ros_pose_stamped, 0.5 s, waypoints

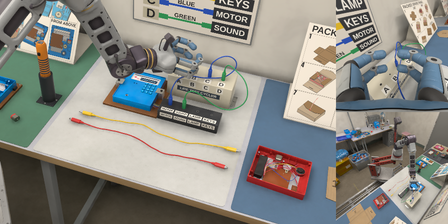R 523 -732 169, 6 -98 -19, -98 -2 -18, 21, tips 18 -19 130, 18 18 131, -18 18 131, -18 -18 131. Base. Camera -468 -190 945, 68 -31 -67, -37 -93 6
pose: {position: {x: 0.5228, y: -0.7318, z: 0.1687}, orientation: {x: 0.508, y: -0.579, z: 0.502, w: 0.393}}
gripper: {position: 0.0207}
thumb: {thumb_x: 0.0184, thumb_y: -0.0186, thumb_z: 0.1304}
index: {index_x: 0.0184, index_y: 0.0181, index_z: 0.1306}
middle: {middle_x: -0.0184, middle_y: 0.0182, middle_z: 0.1308}
ring: {ring_x: -0.0184, ring_y: -0.0183, ring_z: 0.1308}
base: {forward: 0.0000, left: 0.0000, turn_left: 0.000}

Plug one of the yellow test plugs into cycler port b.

pose: {position: {x: 0.5257, y: -0.6615, z: 0.2158}, orientation: {x: 0.508, y: -0.672, z: 0.486, w: 0.233}}
gripper: {position: 0.0208}
index: {index_x: 0.0184, index_y: 0.0183, index_z: 0.1305}
middle: {middle_x: -0.0184, middle_y: 0.0174, middle_z: 0.1307}
ring: {ring_x: -0.0184, ring_y: -0.0184, ring_z: 0.1307}
base: {forward: 0.0001, left: 0.0002, turn_left: 0.000}
